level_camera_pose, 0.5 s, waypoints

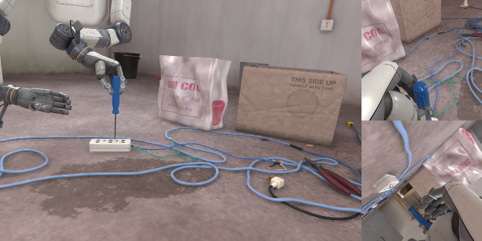R -380 207 788, 83 -3 -56, 54 28 79, 50, tips 15 14 124, 21 79 125, 4 79 125, -12 80 122, -27 82 109. L -193 133 789, 38 85 -36, -79 10 -61, 12, tips 15 -33 124, 19 -60 126, 3 -60 124, -13 -52 122, -28 -55 109. Camera 329, 2 26 96, 100 -7 0
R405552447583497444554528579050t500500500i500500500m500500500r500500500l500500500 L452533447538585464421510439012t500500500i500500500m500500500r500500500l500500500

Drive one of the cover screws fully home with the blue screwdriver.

L452534447538585464421510439001t503470486i500520492m502514493l500499500
